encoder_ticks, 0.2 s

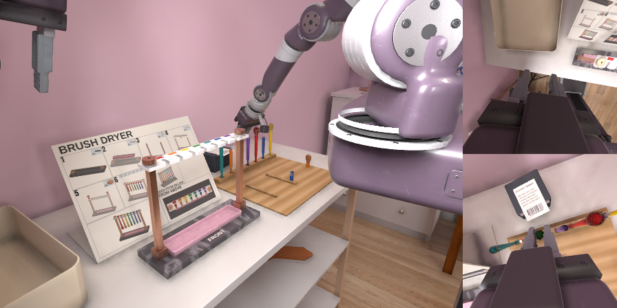R joints 14 42 63 38 -21 2 21, 614 -334 162, 55 -16 -82, -26 -97 1, 19. L joints 29 19 7 95 1 43 -40, 468 410 447, 24 12 -96, -16 -97 -16, 42. Torso joints 874. Base. Camera 18 573 486, 54 -77 -35, -82 -57 -1
2213,2528,2762,2479,1810,2072,2288,19,2376,2264,2131,3129,2058,2540,1598,42,874,0,0,2048

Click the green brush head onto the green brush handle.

2214,2551,2763,2458,1808,2071,2290,0,2375,2266,2130,3127,2057,2541,1600,42,873,0,0,2048
